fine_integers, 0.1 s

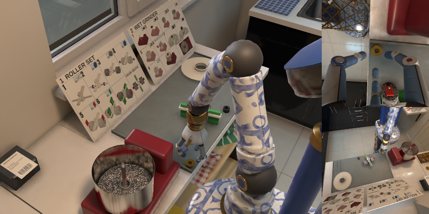R 325 -143 926, 0 1 -100, 91 -42 -1, 49, tips 0 -33 146, 28 17 146, -28 16 146. Base. Camera -41 657 1961, 40 -62 -67, -84 -55 1
32529,-14284,92621,-26403,-16865,-8,4937,0,-3254,14620,2845,1657,14630,-2813,1645,14632,0,0,0

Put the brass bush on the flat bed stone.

32620,-14230,92101,-26419,-16886,-35,4963,0,-3222,14631,2790,1622,14661,-2818,1640,14622,15,10,0
